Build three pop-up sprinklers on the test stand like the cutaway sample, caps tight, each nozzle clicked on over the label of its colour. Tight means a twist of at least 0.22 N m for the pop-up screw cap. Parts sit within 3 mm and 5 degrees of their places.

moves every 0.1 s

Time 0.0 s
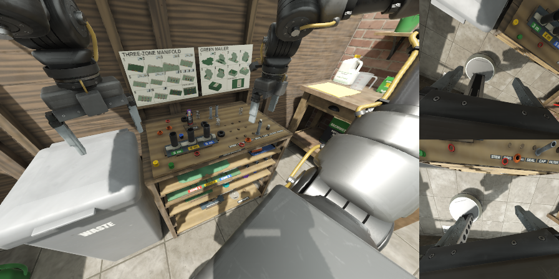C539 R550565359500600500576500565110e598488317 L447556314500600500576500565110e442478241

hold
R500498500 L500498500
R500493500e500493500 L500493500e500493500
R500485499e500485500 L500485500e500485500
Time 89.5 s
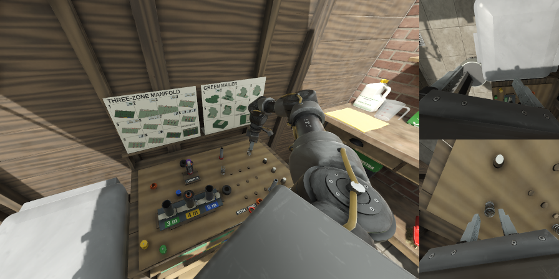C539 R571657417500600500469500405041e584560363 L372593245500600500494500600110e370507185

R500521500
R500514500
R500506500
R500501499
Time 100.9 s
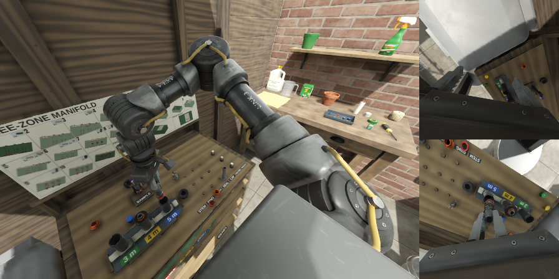C539 R455616322500600500494500400018e504523351 L373592245500600500494500600110e371507185

hold
L501500502
hold
hold
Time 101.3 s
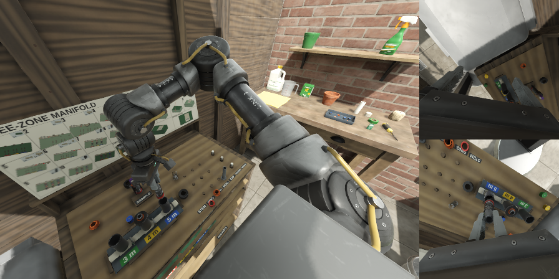C539 R455616322500600500494500400018e504523350 L372592245500600500494500600110e370507185

R500501499
R501507499
R502512500
R502510501
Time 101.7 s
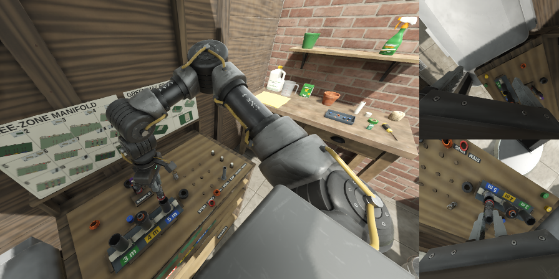C539 R455619322500600500494500400018e503525351 L372592245500600500494500600110e370507185

hold
R500500499
hold
hold
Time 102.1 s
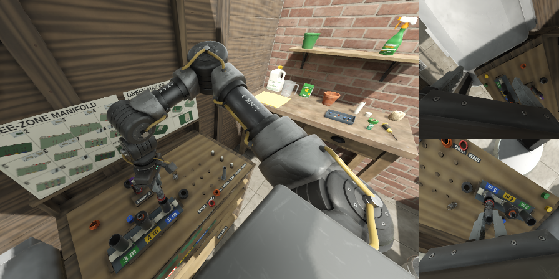C539 R455620322500600500494500400018e503525351 L372592245500600500494500600110e370507185

hold
hold
R500510501
R501519500
R501521500
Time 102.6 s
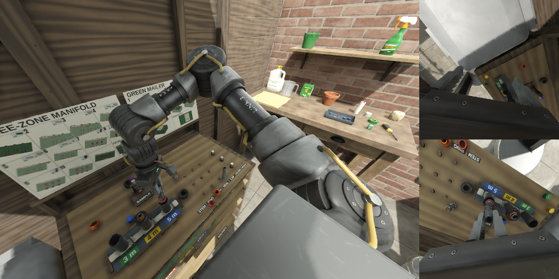C539 R455624322500600500494500400018e502528352 L372592245500600500494500600110e370507185

R500520500
R500528500
R500537500
R500534500500501500500
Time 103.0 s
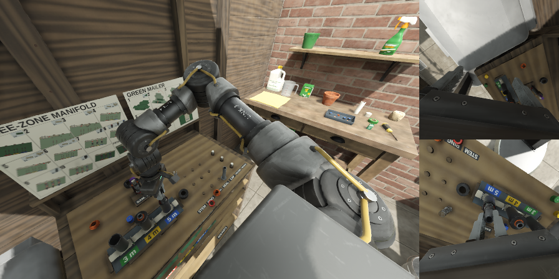C539 R455636322500600500494500400018e499538353 L372592245500600500494500600110e370507185

R500526500
R500515500
R500505500
R501501500
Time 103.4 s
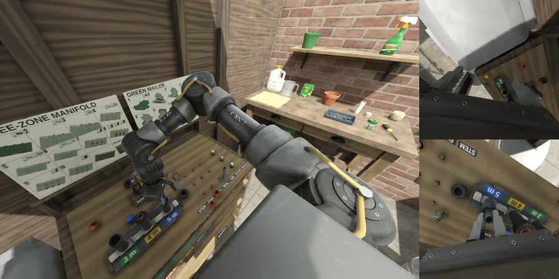C539 R455643322500600500493500400018e498544353 L372592245500600500494500600110e370507185

hold
hold
hold
R500500500500500499511
hold
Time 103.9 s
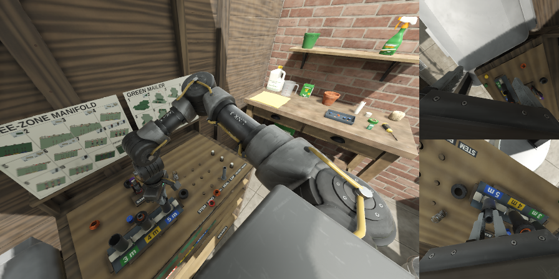C539 R455643322500600500493500400018e498544353 L372592245500600500494500600110e370507185

hold
hold
hold
hold
R500494500e501491499
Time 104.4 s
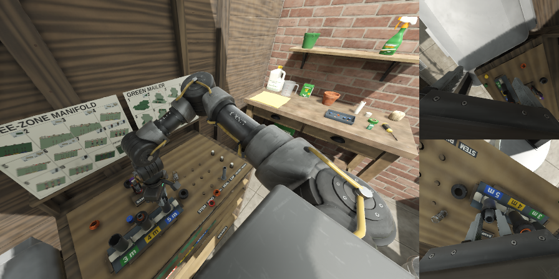C539 R455643322501600500493500400029e498544353 L372592245500600500494500600110e370507185

R500483500
R506478502500498500511
R515482505500494500500
R527490511500492500500
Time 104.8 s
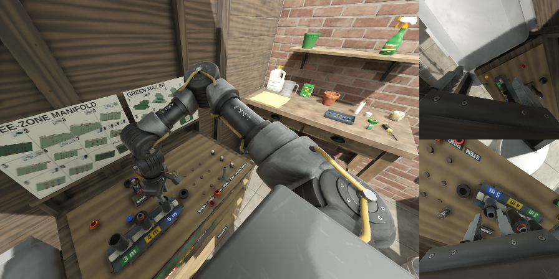C539 R458636323500600500497500400040e502536354 L373592246500600500494500600110e371507185

R540499517500492500500
R548507521500493500500
R550513521500494500500
R549516520500494500500e545510518
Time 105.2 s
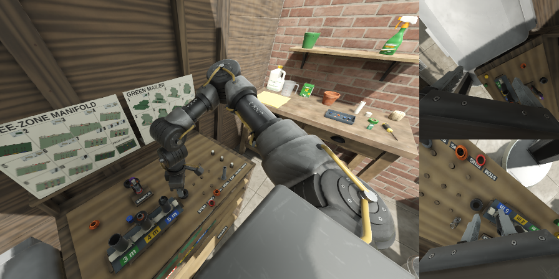C539 R477638331500600500508500400040e518538362 L372592245500600500494500600110e370507185

R549518519500494500500e547511516
R548519518500494500500
R547521518500494499500e551522512
R546523519500494499500e555529509
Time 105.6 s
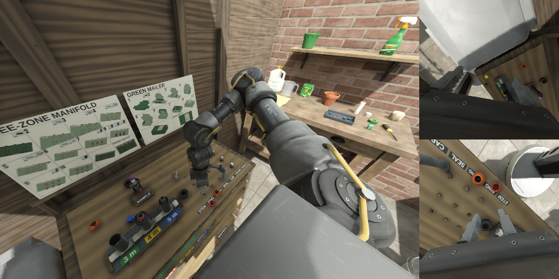C539 R497646339500600500517500401040e540545368 L372592245500600500494500600110e370507185

R544526519500494500500
R535526515500493500500
R522524509500494500500e527523500
R510517504500496500500e516520499
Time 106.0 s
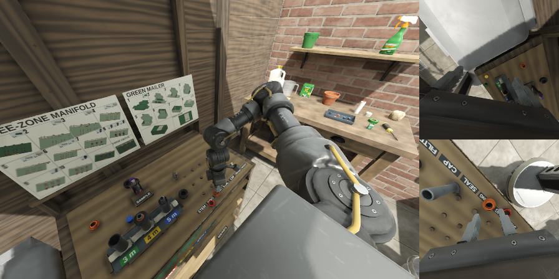C539 R512657345500600500526500403040e558556369 L372592245500600500494500600110e370507185

R503507501e505510499 Le500502500
Re501502500
Le499498501
hold
